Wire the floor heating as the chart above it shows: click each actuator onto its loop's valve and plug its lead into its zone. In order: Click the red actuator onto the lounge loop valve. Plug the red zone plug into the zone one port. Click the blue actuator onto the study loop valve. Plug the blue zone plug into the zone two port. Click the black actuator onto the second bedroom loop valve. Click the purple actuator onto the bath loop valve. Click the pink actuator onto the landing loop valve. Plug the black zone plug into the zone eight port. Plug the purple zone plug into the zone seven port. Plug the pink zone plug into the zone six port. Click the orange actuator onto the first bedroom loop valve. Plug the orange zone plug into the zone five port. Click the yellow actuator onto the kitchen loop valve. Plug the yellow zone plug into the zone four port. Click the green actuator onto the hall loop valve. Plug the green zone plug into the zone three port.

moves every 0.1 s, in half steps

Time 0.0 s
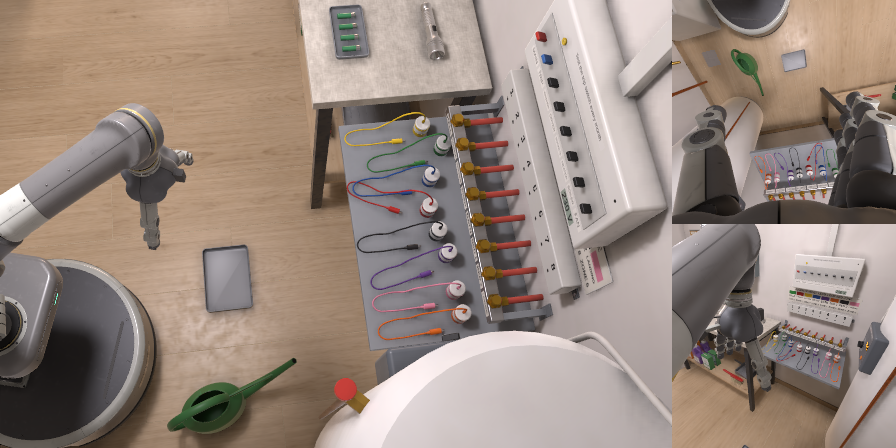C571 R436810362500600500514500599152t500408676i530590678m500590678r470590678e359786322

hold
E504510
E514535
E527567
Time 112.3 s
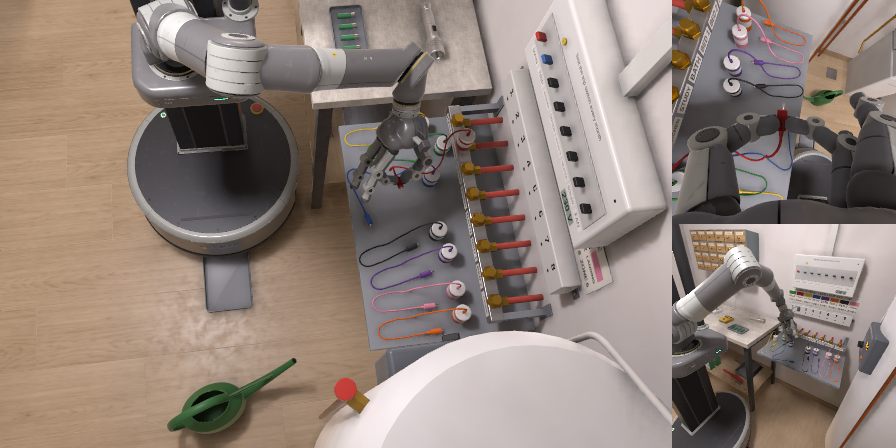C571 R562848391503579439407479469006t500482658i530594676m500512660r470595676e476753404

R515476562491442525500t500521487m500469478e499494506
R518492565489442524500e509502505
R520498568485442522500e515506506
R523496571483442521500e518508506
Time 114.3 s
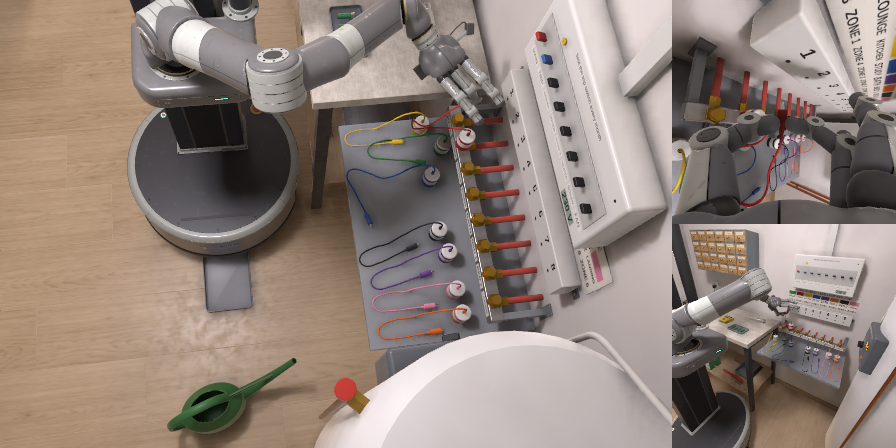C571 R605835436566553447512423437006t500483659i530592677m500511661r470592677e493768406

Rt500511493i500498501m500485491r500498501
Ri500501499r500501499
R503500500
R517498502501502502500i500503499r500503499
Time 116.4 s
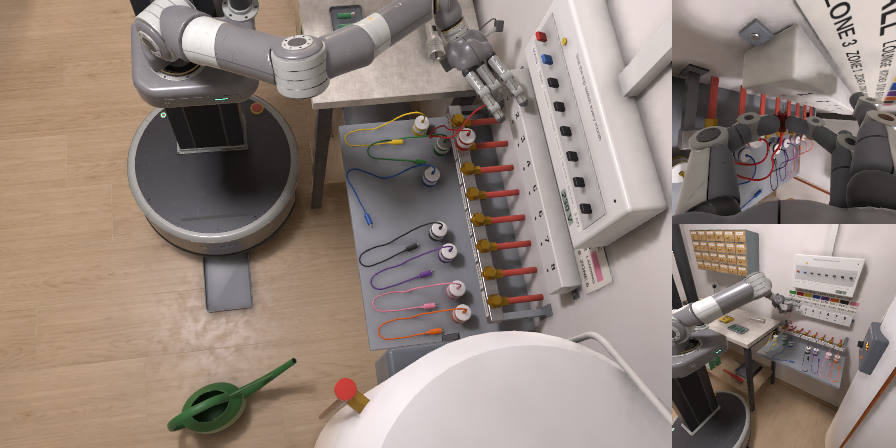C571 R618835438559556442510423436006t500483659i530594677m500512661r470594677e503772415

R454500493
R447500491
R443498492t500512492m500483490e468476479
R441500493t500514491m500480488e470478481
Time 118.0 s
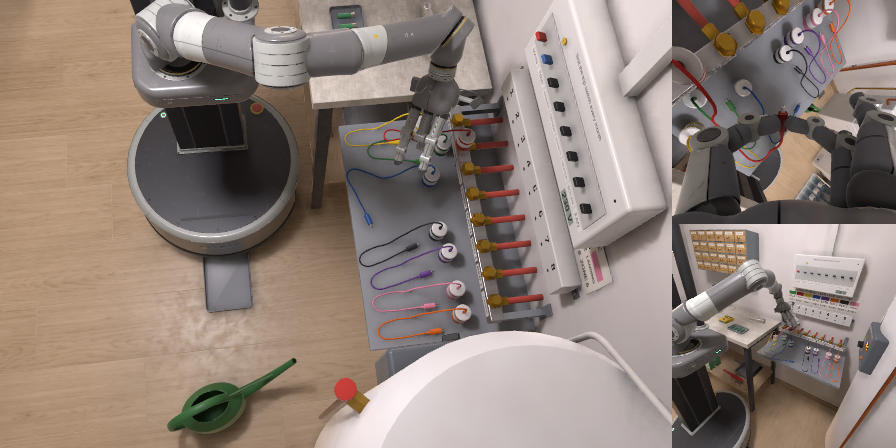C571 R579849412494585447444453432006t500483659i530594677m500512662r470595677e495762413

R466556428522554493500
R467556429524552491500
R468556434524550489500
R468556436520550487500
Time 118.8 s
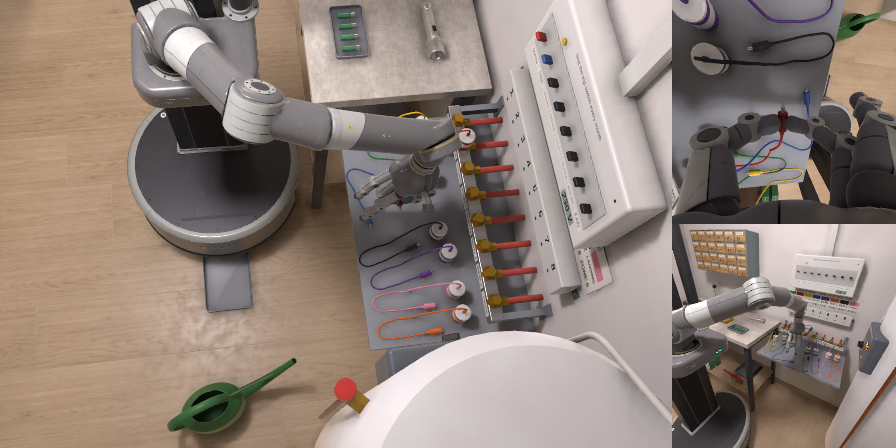C571 R565876386487598488402485488006t500483659i530594677m500512662r470595677e481774392

R486554483511540481500
R490550487507528487500
R495544494504516492500
R499538498502506496500t500520486m500470478r500499500
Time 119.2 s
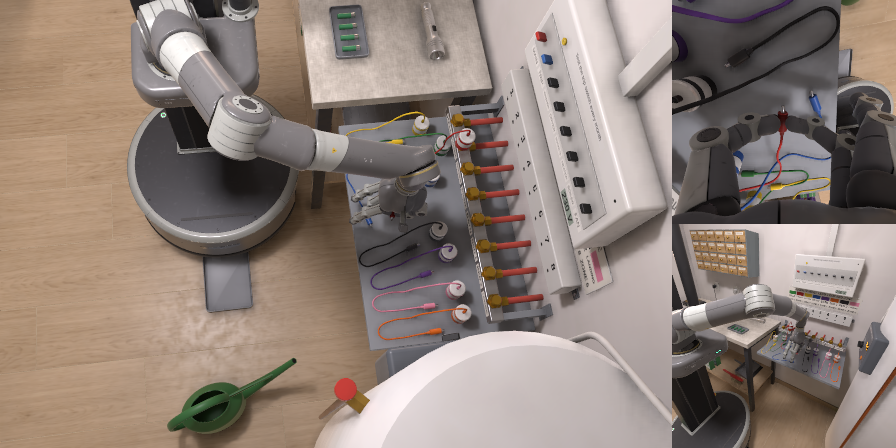C571 R563887383495600496401496511006t500483659i530594677m500512662r470595677e476779386

R500532500t500517488i500497501m500475483r500498501
R500530500t500514491i500495502m500480487r500495502
R500518500500500500500t500510493m500485491
Ri500499500r500499500
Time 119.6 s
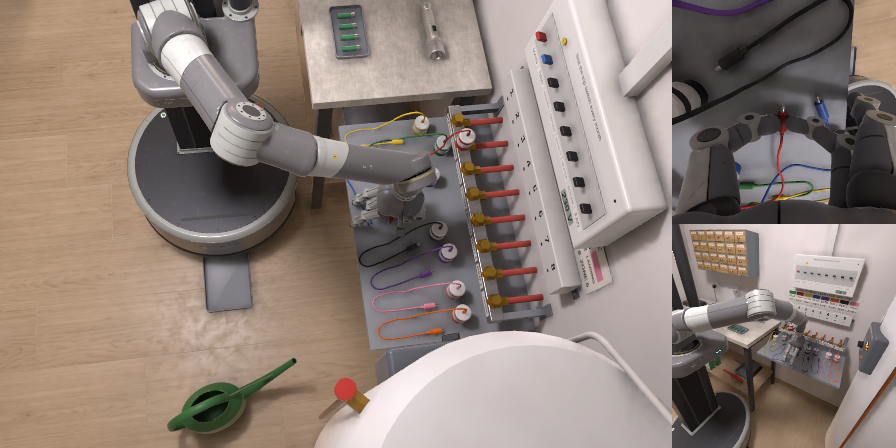C571 R563893383496600497401496511006t500483659i530590678m500512662r470591678e477782385

Ri500502499r500502499
hold
Ri500503499r500503499
hold
hold
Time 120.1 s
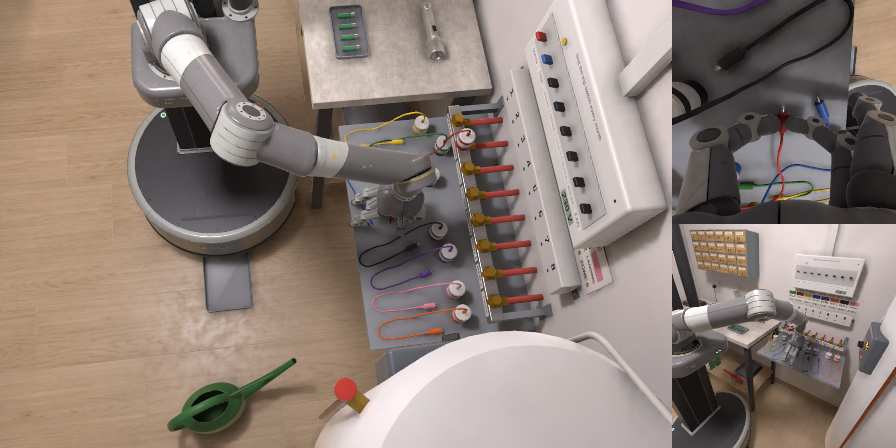C571 R563893383496600497401496511006t500483658i530593677m500512662r470594677e477782385

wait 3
Rt500509494i500501499m500487492
Rt500508495m500488493
Rt500507495m500490494
Rm500491495
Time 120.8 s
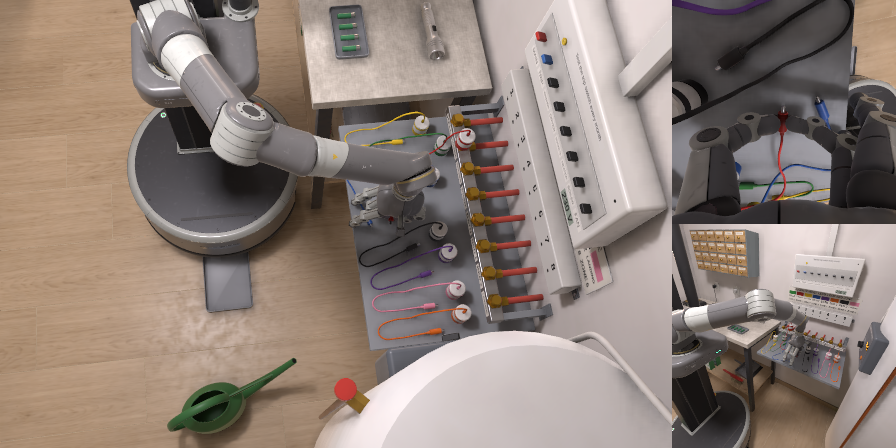C571 R563893383496600497401496511006t500483658i530594676m500512662r470594677e477782385

Rt500506496
Rm500492495
hold
Rt500505497
Rt500504497m500493496
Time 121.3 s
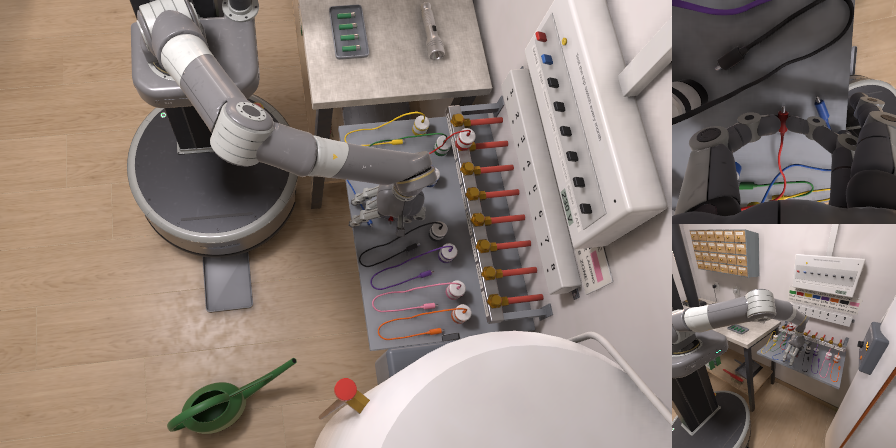C571 R563893383496600497401496511006t500483658i530594676m500512662r470594677e477782385

Ri500502500m500494497r500502499
Rt500503498i500504498m500495497r500505497
Ri500507497r500507496
Ri500508496r500509496
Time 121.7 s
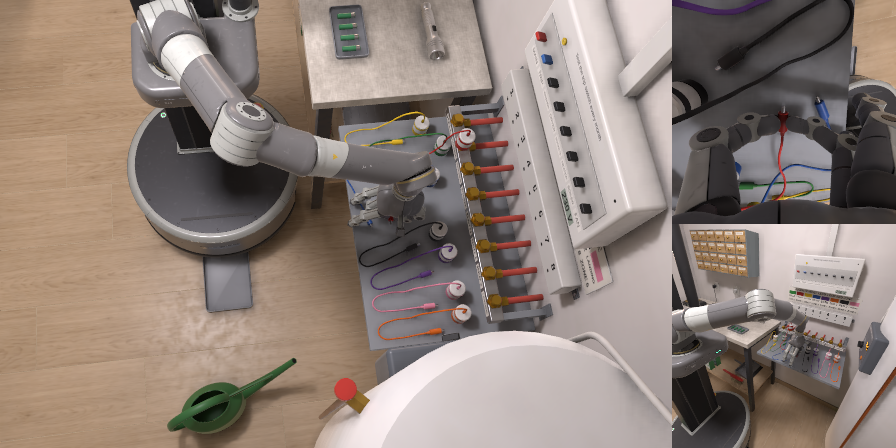C571 R563893383496600497401496511006t500483658i530598675m500512662r470598675e477782385

Rt500502499i500508496m500496498r500508496
Ri500507496r500507496
Ri500506497r500505497
hold
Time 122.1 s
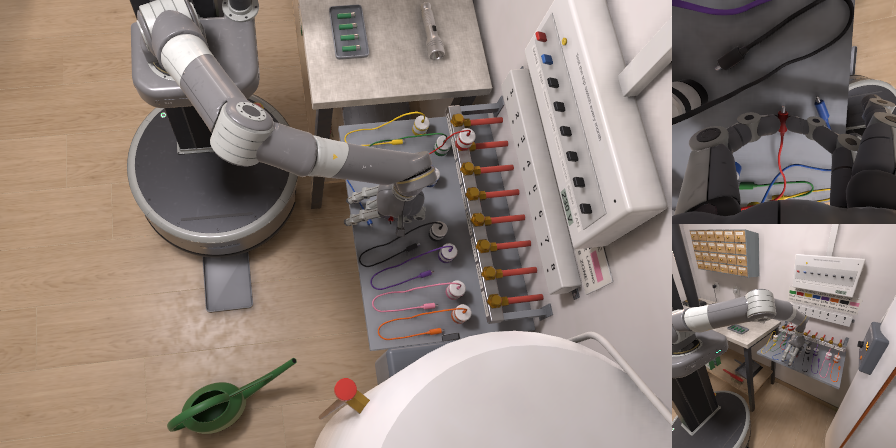C571 R563893383496600497401496511006t500483658i530608670m500512662r470607670e477782385

hold
R500506500i500501499r500501499
R500514500i500502498r500501499
R500518500
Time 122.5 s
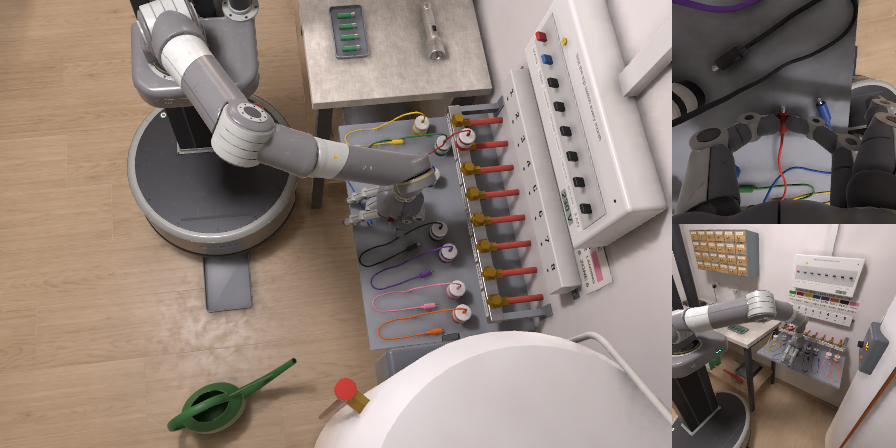C571 R563896383496600497401496511006t500483658i530610668m500512662r470609668e477783385

R499514498i500500499
R497508500
hold
R500500500
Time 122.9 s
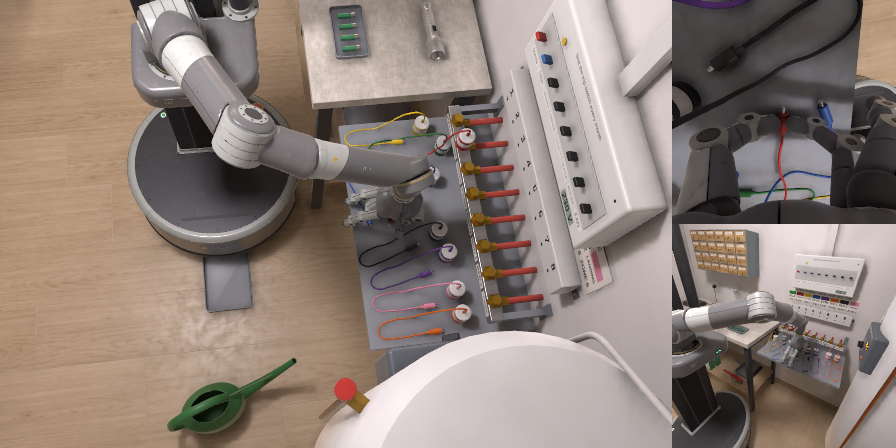C571 R563897383496600497401496511006t500483658i530610668m500512661r470610668e477784385

hold
Rm500497498
Rt500501500m500499500
Rt500499500m500501500
Rt500498500m500502500
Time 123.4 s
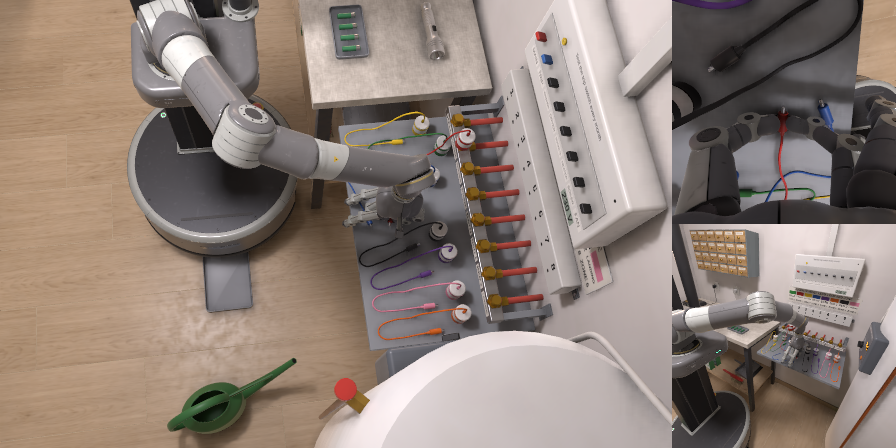C571 R563897383496600497401496511006t500483658i530610668m500512661r470610668e478784385

Rt500496500m500504500
Rt500495500m500505500
Rt500489500i500507495m500513499r500507495
Rt500492500i500509494m500510499r500511492
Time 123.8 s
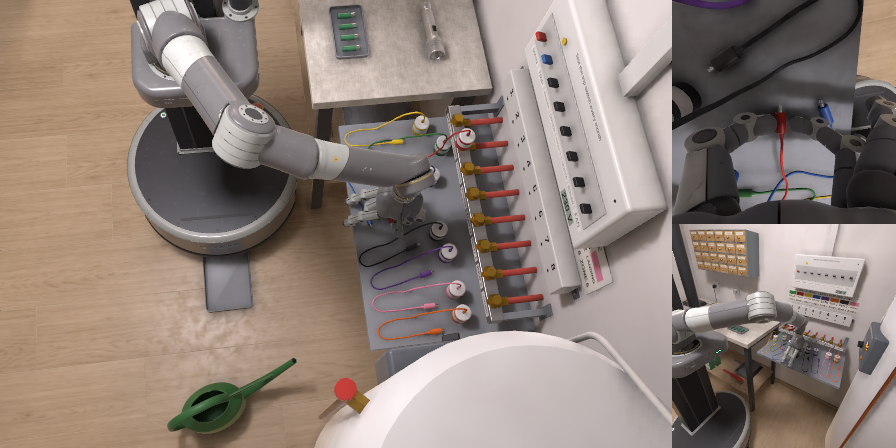C571 R563897383496600497401496511018t500477658i530611667m500519661r470611667e478784385

Rt500495500i500509494r500511492
Ri500507495r500508494
Ri500506495r500504496
Ri500505496r500502498
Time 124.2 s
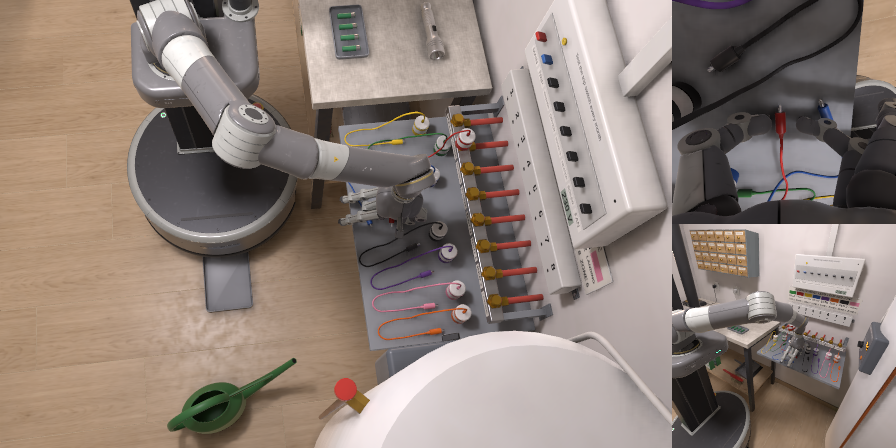C571 R563897383496600497401496511030t500472658i530621659m500526660r470624658e478784385

Rr500501499
hold
Rr500505496
hold
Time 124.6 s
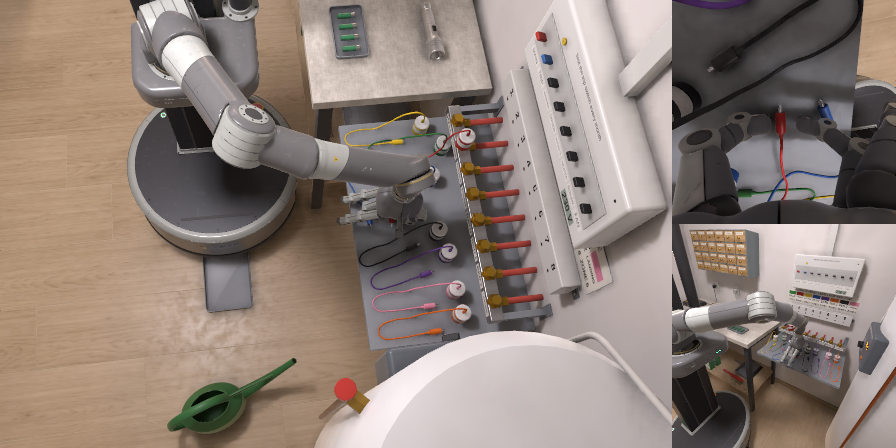C571 R563897383496600497401496511030t500472658i530625657m500526660r470623659e478784385

Rr500502498
hold
hold
R498498501494498499500t500501500m500497499r500499500
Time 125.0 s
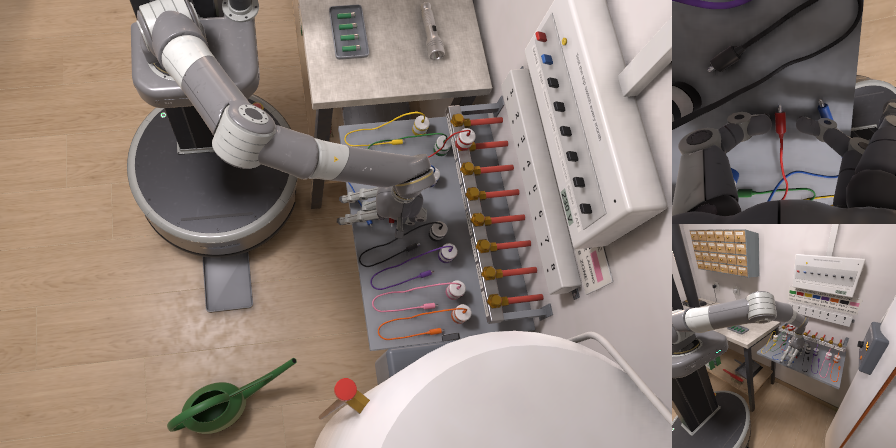C571 R563897383496600496401496511030t500472658i530625657m500526660r470625657e478784385

R500496503487496500500t500505498i500496504m500492497r500496504
R501494504478494502500t500502499i500499501m500497498r500500501
R501494504474492503500t500505498i500496504m500493497r500495504
R501492504471490502500t500500501i500501499m500503502r500502498e525470531
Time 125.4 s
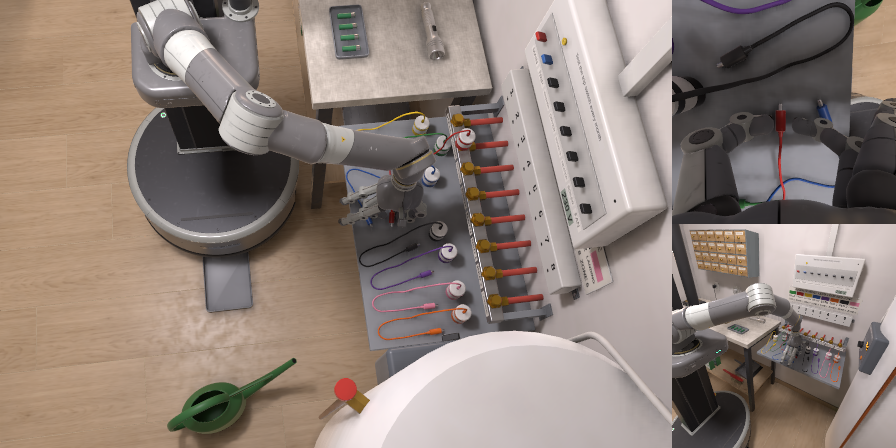C571 R563896384496598480400497506020t500476657i530621660m500519658r470621660e481778390

R499492506468488502500t500499501e526472533
R499496506467488500500i500503497e531474536
R502498506467490500500
R502500506467490500500
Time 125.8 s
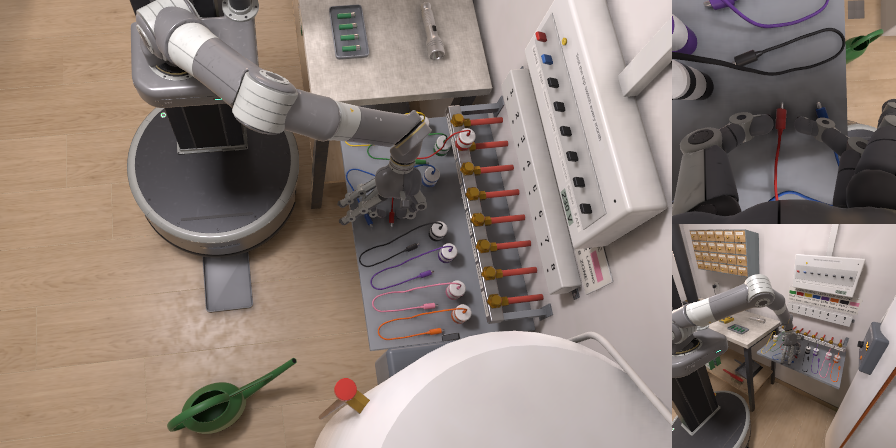C571 R564895384498590456400497498026t500474658i530624657m500523660r470625657e488773397

R501502504468490498500
R499504506468490498500
R499506506468490498500
R502506506475492497500e529508528
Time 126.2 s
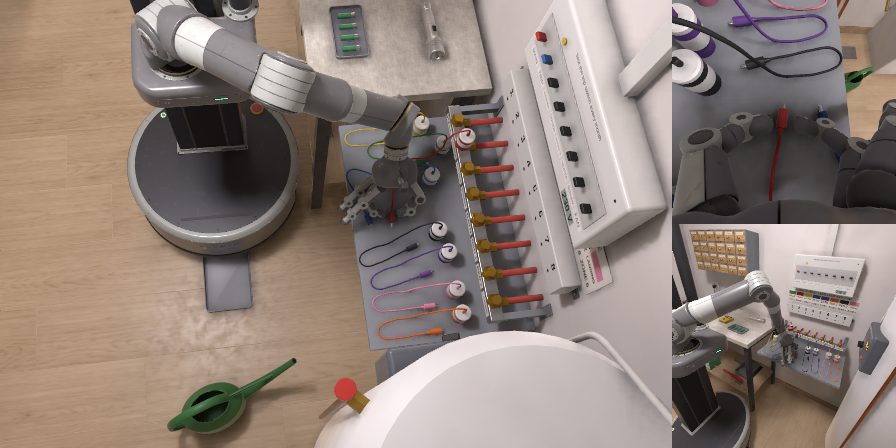C571 R564896385504577436400497491026t500474658i530624657m500523660r470625657e496771406

R501508504480494498500
R499514498487496500500
R498518501
R498514501
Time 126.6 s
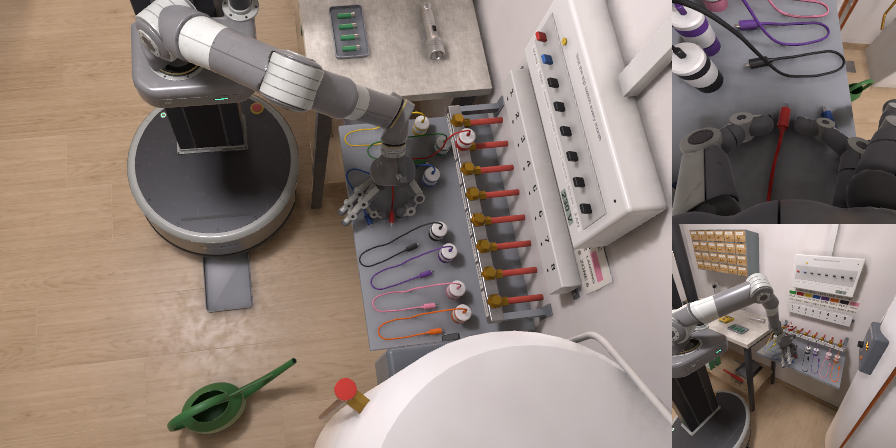C571 R564898385506572430401497489025t500475657i530624657m500523660r470625657e500774409

R497508502500500500500
R497508502
hold
Rt500505501m500496500
Rm500495500
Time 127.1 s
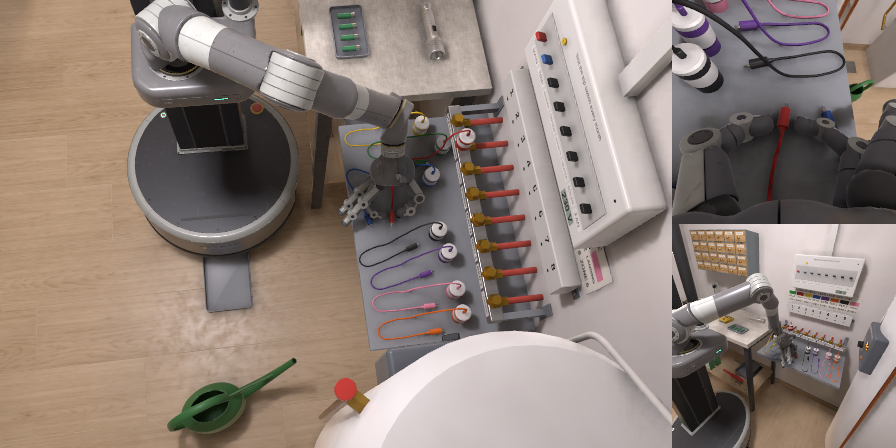C571 R564898385506571430401498489024t500475657i530624657m500523660r470625657e500774409

Rt500505501m500495500
Rm500495500
Rt500502501m500495500
Rt500502501m500495500
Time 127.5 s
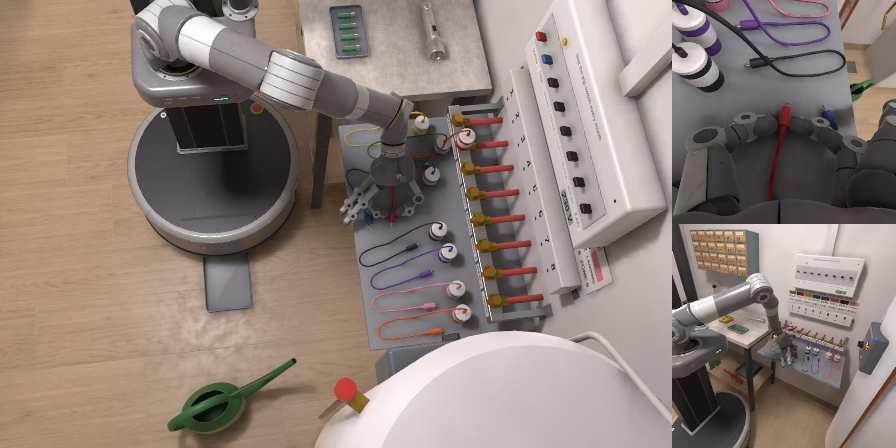C571 R565898385507571430401498489014t500479657i530624657m500516660r470625656e500774409

Rt500503501m500495500
Rt500502499i500499501m500494497r500499501
Rt500509495i500494505m500483489r500494506
Rt500516490i500493506m500474480r500493506
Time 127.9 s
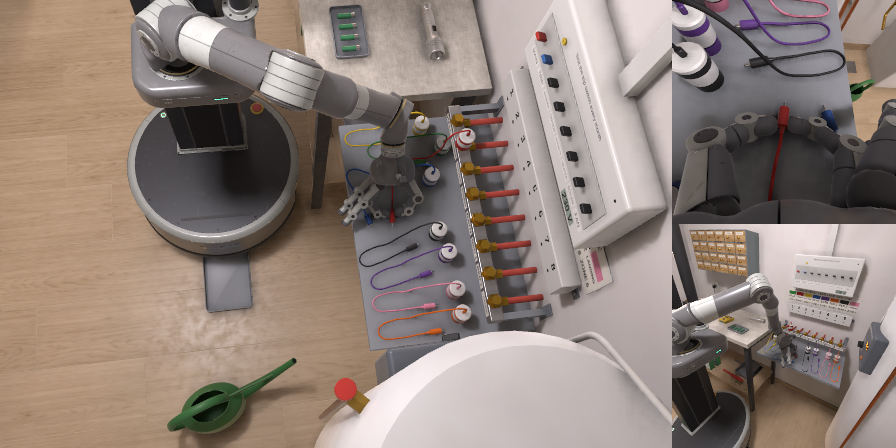C571 R564898385506571430401498489009t500481656i530623658m500513660r470624657e500774409

Rt500517490i500492506m500472479r500493506
Rt500517491i500492506m500471479r500492506
R500504500i500492506r500492506
R500494500i500492505r500492506
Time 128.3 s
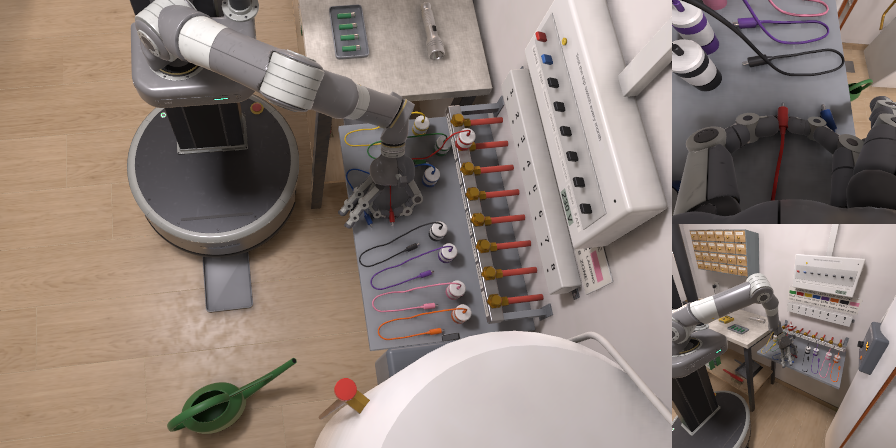C571 R564898385505572430401497489007t500482655i530613666m500513659r470620660e500774409

R503482500i500492505r500492506
R508470504t500517491i500492505r500492506
R513466510i500492505r500492505
R516468510t500514493i500492505m500474482r500492505
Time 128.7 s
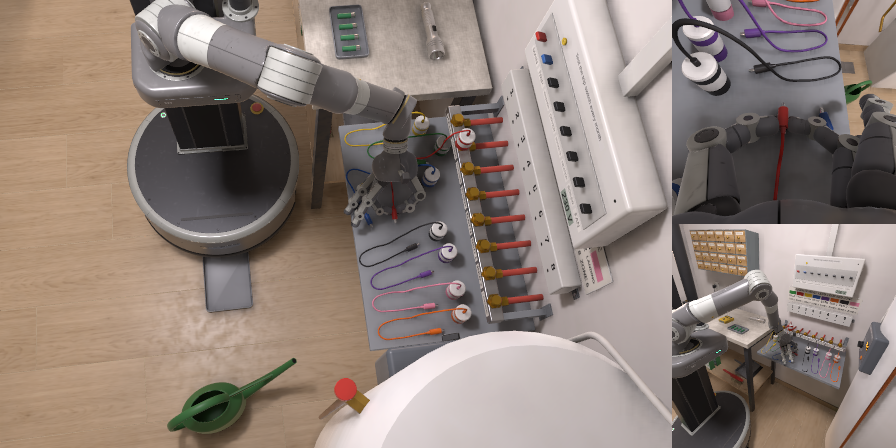C571 R566892386506572431401497489007t500483656i530603672m500513660r470611667e499770411

R513474510t500511495i500491504m500478486r500492505
R508484507t500507497i500493503m500483490r500492505
Rt500506498m500485491r500492505
Ri500497501r500491504
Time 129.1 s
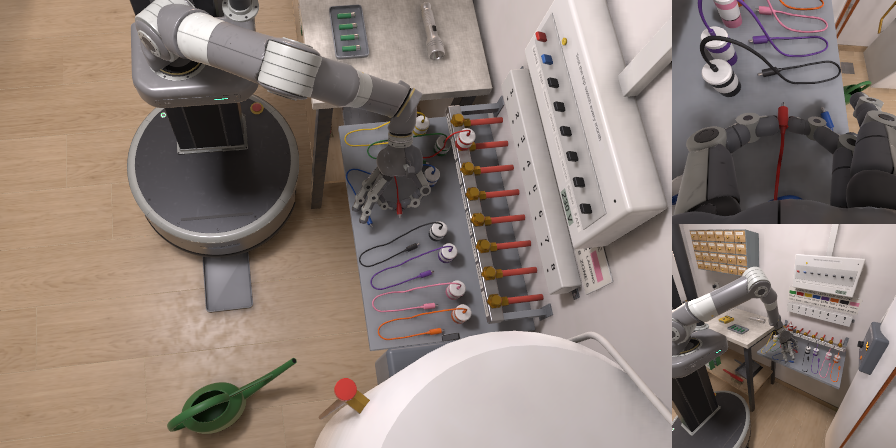C571 R568889388506572431401497489008t500482656i530594677m500513660r470602673e499768412

hold
R499496498i500499500r500495502
R499480498500494500500e484488490
R498462501500486500500i500502499
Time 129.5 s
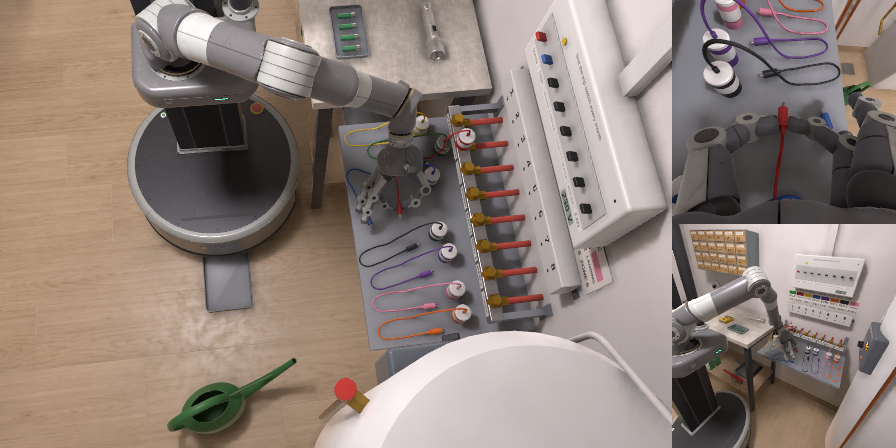C571 R568887387507572431401497487008t500482656i530592677m500513660r470595676e497767412

R498444507500478503500
R501428512498470504500
R503422520496464508500t500508497m500484490
R506424533493458513500t500510496m500481488e451446508
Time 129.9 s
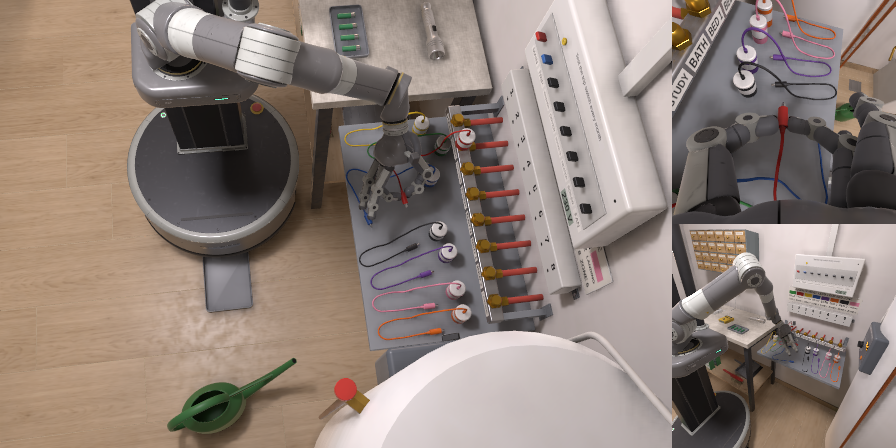C571 R568872390520571432406493466008t500482656i530594676m500513660r470594676e487755412

R510430548489454519500t500512494m500478485e463456514
R515436557483452521500t500514493m500475483e473460524
R516444566480452520500t500515492m500472480e484466528
R519450569478450520500t500517491m500470478e488472527
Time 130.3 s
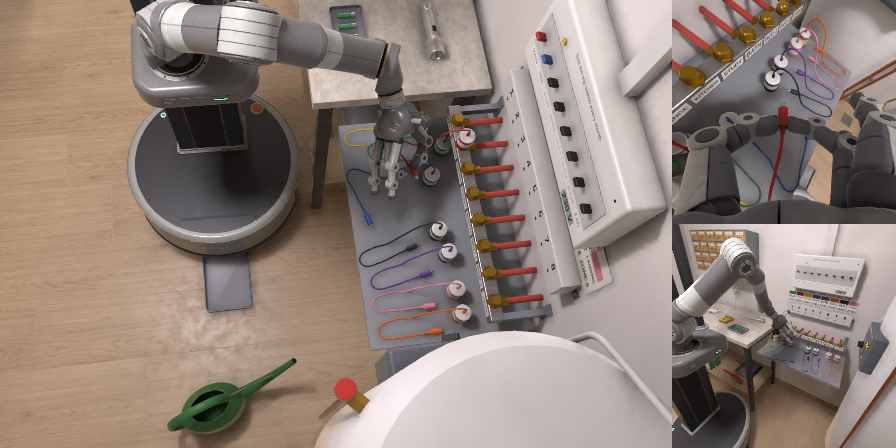C571 R571858403534567434427474436007t500482656i530594676m500513660r470594676e481746417

R524452570475450517500e491476527
R527452570474450515500e493478526
R530454570473450514500e493482523
R536456568472450509500e495486517
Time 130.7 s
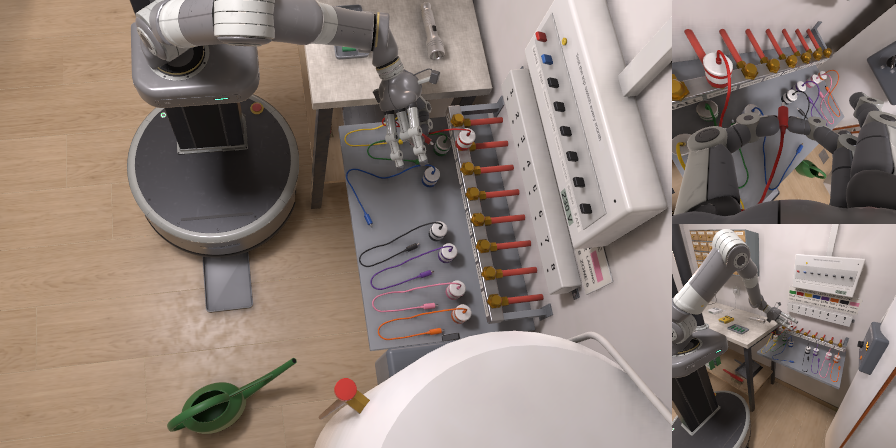C571 R577848417549561437456455422007t500483656i530594676m500513660r470594676e479741423

R541460559471450505500e496492508
R545466551471450505500e497498500
R551472542471450502500e497506490
R555476531473450498500
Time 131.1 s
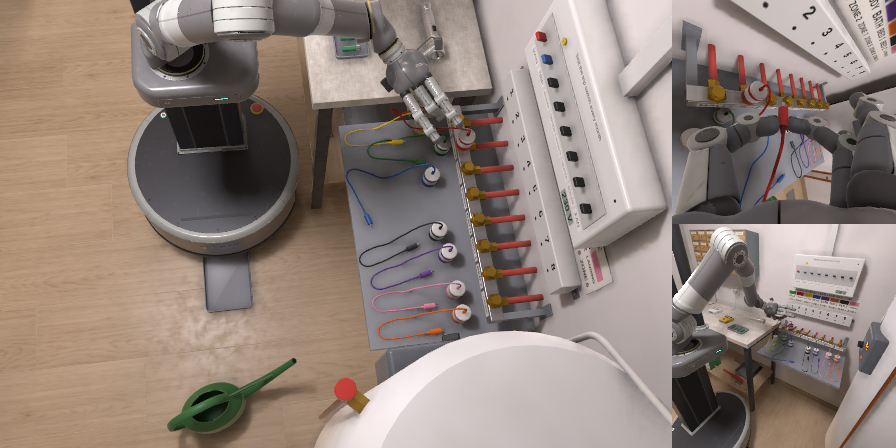C571 R589839431571549449494433426007t500483656i530594676m500513660r470594676e479740423

R556482522478460497500
R556486517483470495500
R551494513492482496500
R541498506
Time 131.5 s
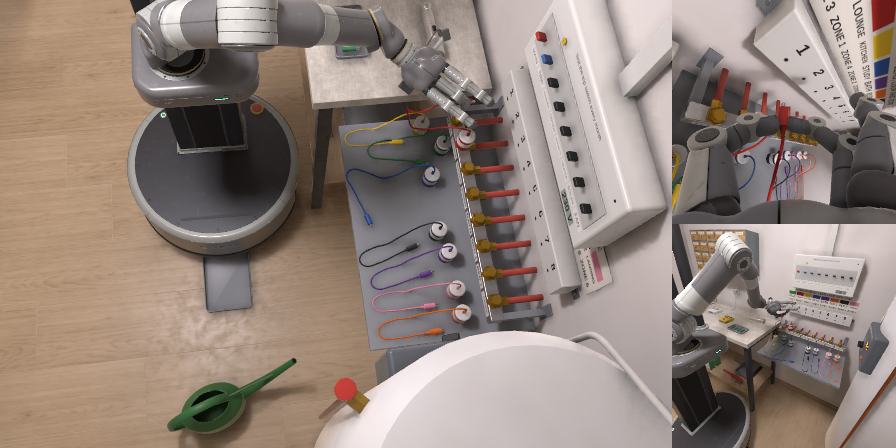C571 R601836435582542461509423436007t500483656i530594676m500513660r470594676e481744420

R522500503t500515492m500471479
Rt500513493i500499500m500474481r500499500
Rt500510495i500496502m500478485r500496502
Rt500507498i500495502m500483490r500495502
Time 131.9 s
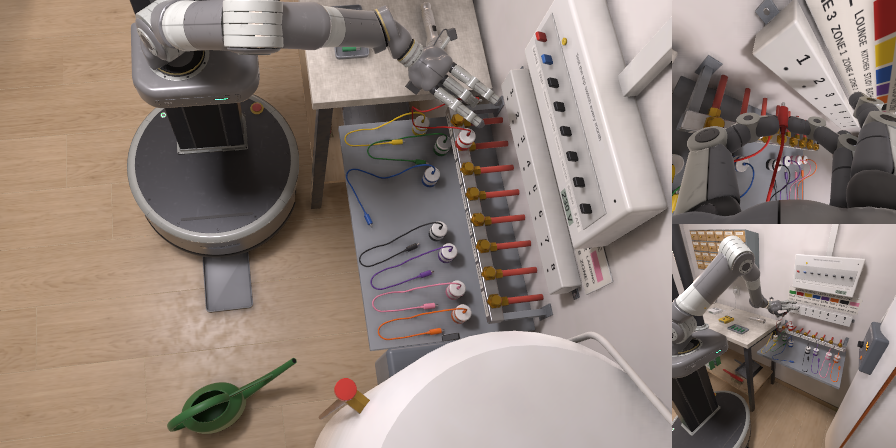C571 R604836436582542461509424436007t500483656i530593677m500513660r470593677e483745420

Rt500506498i500499501m500484491r500498501
Ri500502499r500501499
hold
Ri500502499m500484490r500503499
hold
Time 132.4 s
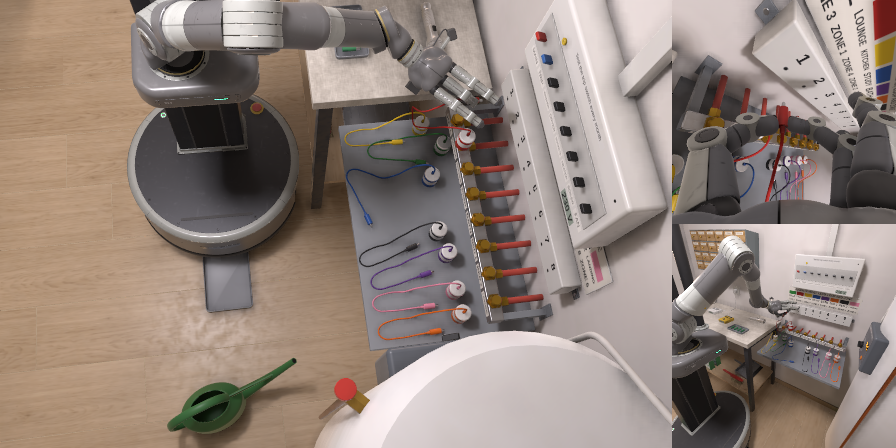C571 R604836436582542461509424436008t500482657i530593677m500513660r470594677e483745420

hold
hold
R517498502e512512496
R534498504498502501500
R543500507
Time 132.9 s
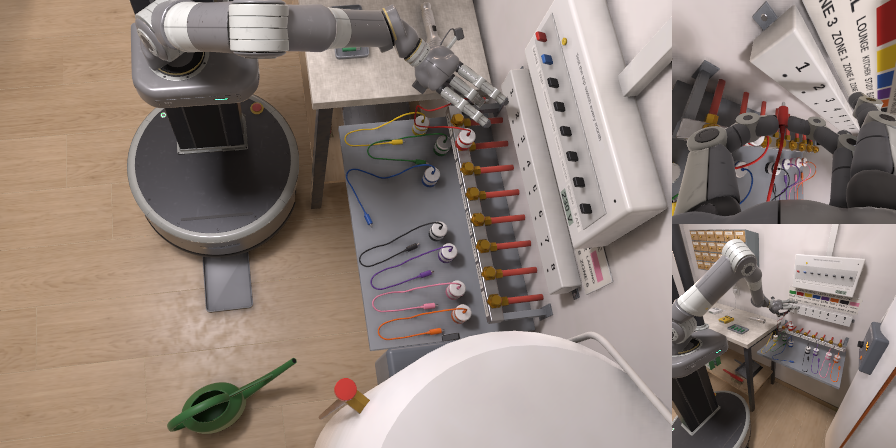C571 R609836436582542460508423436008t500482657i530593677m500513660r470594677e485747420

R547498508500502500500
R543496507500502500500t500508497i500502499m500483489r500501500
R537498504500502500500i500501500
R527498505t500507497m500484490
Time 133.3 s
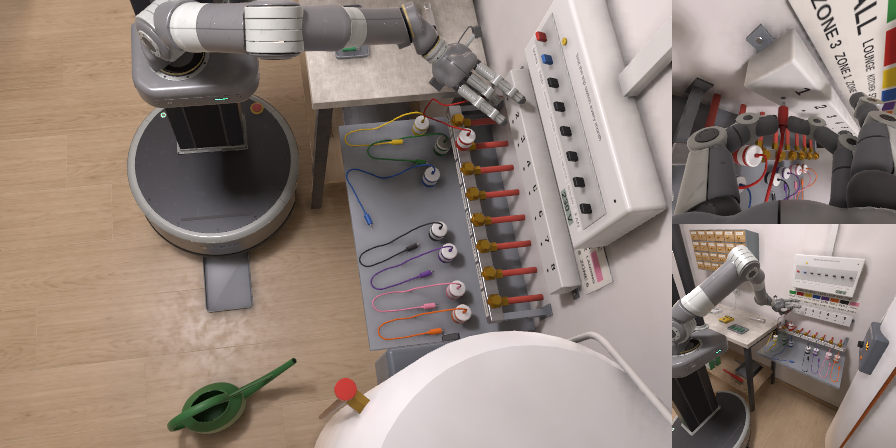C571 R618835437581542459508423436008t500482657i530594676m500513660r470595676e492751422

R518498504500500500500
hold
hold
hold
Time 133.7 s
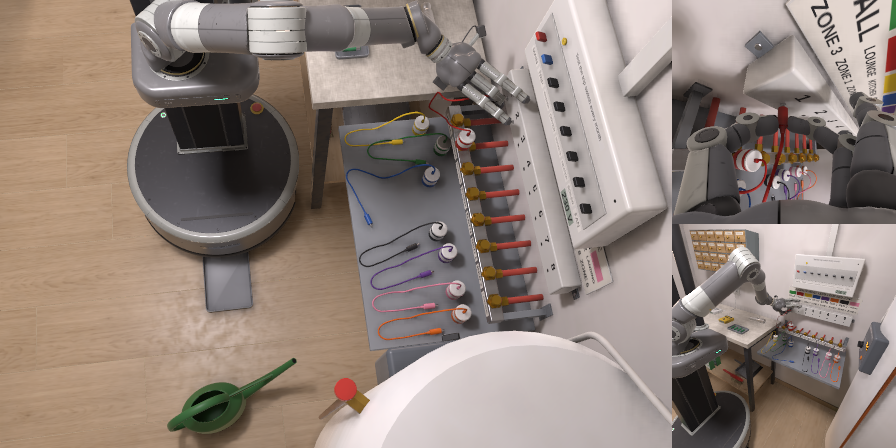C571 R620835438581542459508423436008t500482657i530594677m500513660r470595677e493752423

hold
hold
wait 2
R508500501
R514500502e510512497
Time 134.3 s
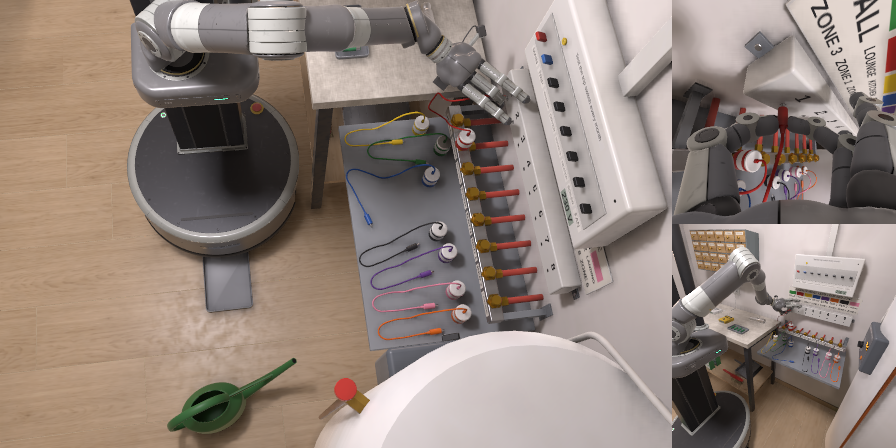C571 R620835438581542459508423436008t500482657i530594677m500513660r470595677e493753423

R511500501t500509496m500482488
Rt500511495m500479486
R508500501t500513494m500477484
Rt500514493m500474482
Rt500516492m500471479
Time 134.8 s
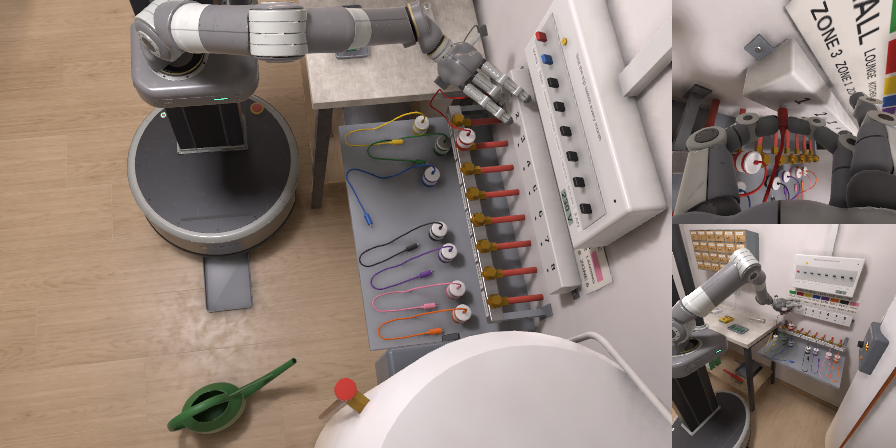C571 R621835438581542459508423436007t500482656i530594677m500513659r470595677e494753422

Rt500517491m500470478
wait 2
R514500502
R520500502
R520500502t500517490m500470479
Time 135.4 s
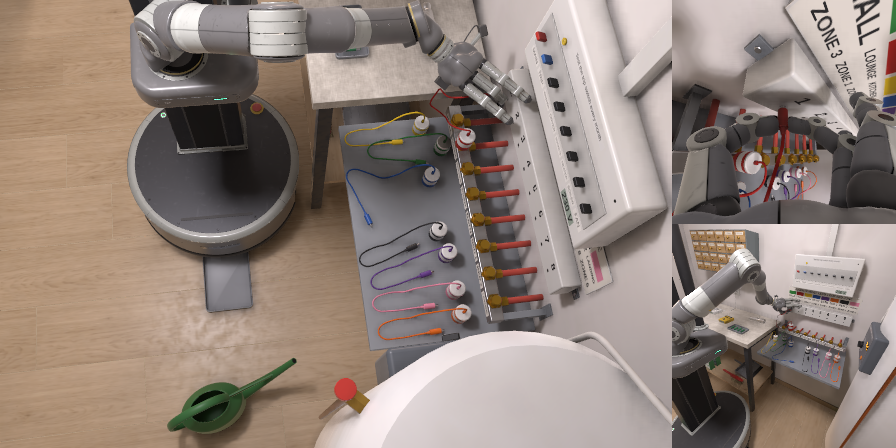C571 R621835438581542459508423436007t500482656i530594677m500513659r470595677e494754422

R520500502
hold
hold
hold
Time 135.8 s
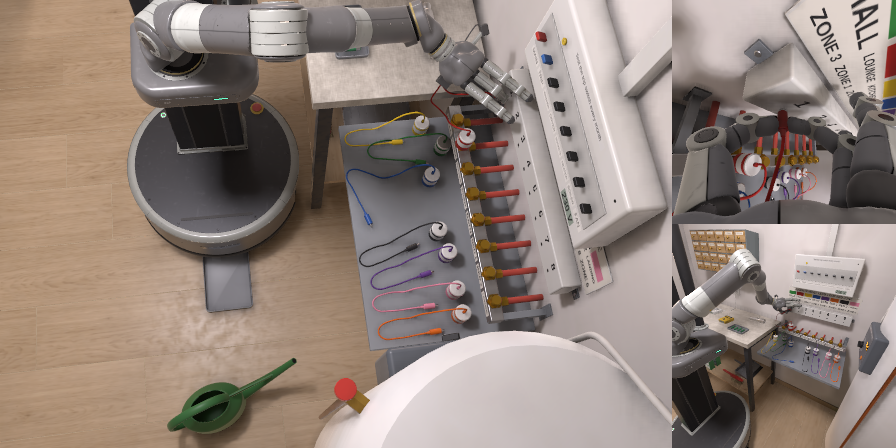C571 R622835438581542459508423436007t500482656i530594677m500513659r470595677e494754423

hold
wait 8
R513506497
R512508496
R515508496
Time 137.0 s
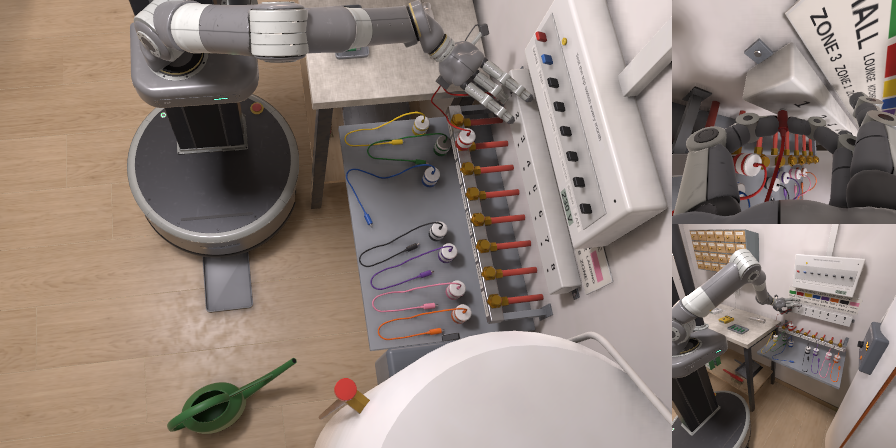C571 R622835438581542459508423436007t500482656i530594677m500513659r470595677e494754422

R519508498
R520508497
hold
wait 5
R516506498
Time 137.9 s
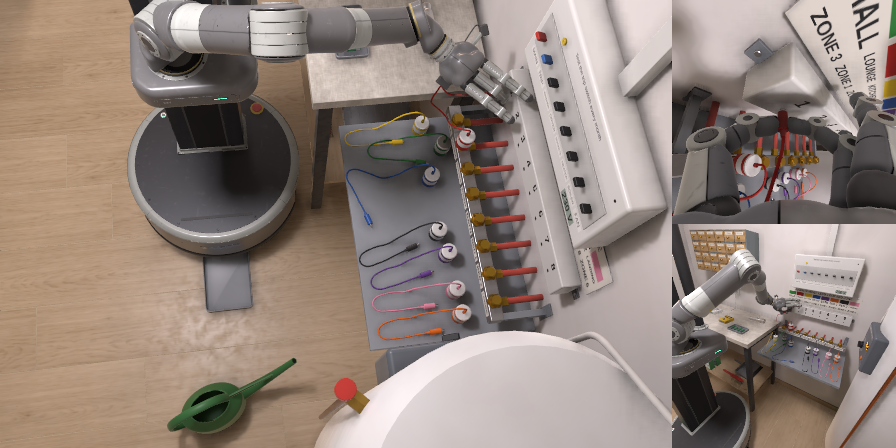C571 R622835438581542459508423436008t500482655i530594677m500513658r470595677e495754422

R512504499
R507502499
R504500499
R503500500
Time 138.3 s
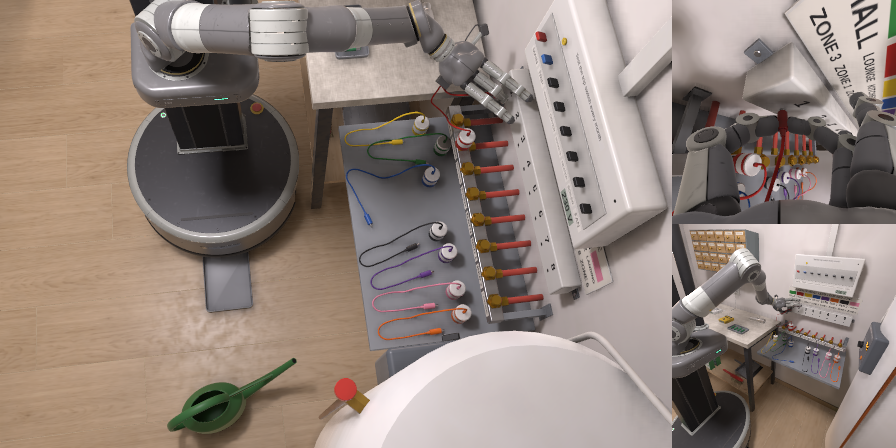C571 R622835438581542459508423436007t500482656i530594677m500513659r470595677e494753423

hold
hold
hold
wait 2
R505502496501496494500
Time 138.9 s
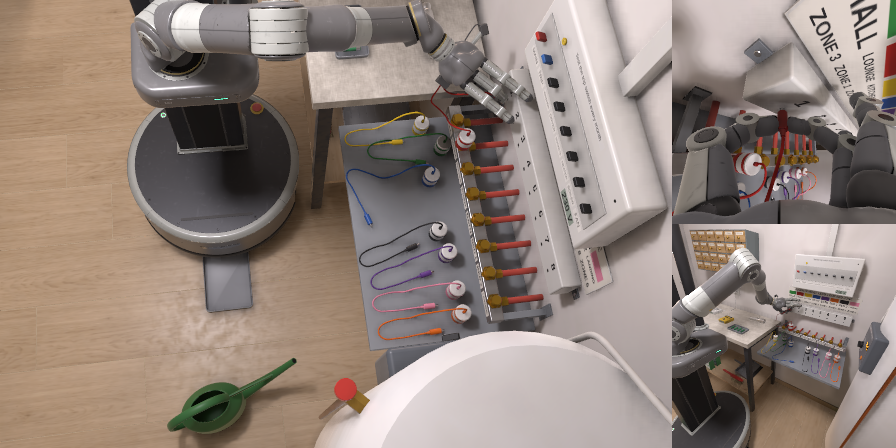C571 R621834438581542459508423436007t500482656i530594677m500513659r470595677e494753423

R505504496501492489500
R503504495503490485500
R502504496503492485500
R503502498501494492500
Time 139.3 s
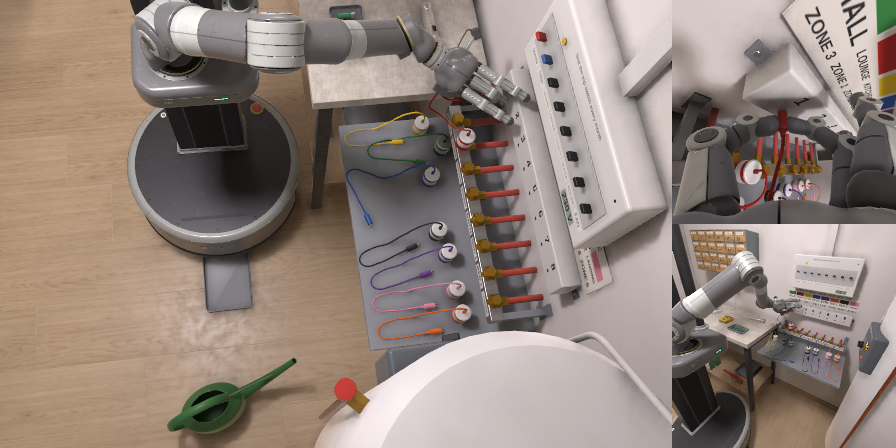C571 R621835438587534465504424435007t500482656i530594677m500513659r470595677e493755418

hold
hold
hold
R508500501
R513500500
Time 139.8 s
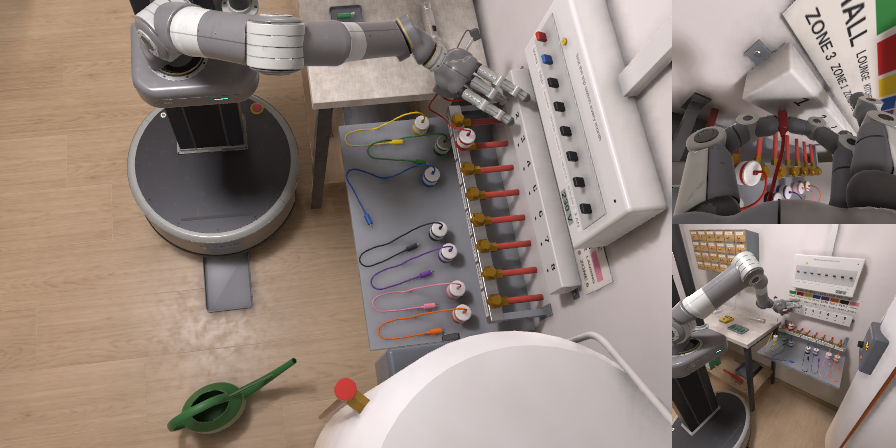C571 R622835438588534466504424436007t500482656i530594677m500513659r470595677e493756417

R517500502
R520498502
R521498501
hold
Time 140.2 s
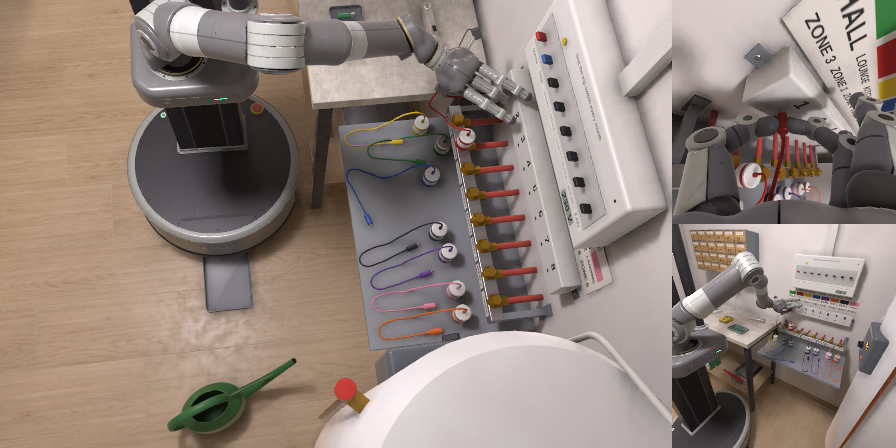C571 R622835438588534466505424436008t500482656i530594677m500513658r470595677e493756418

hold
hold
hold
hold
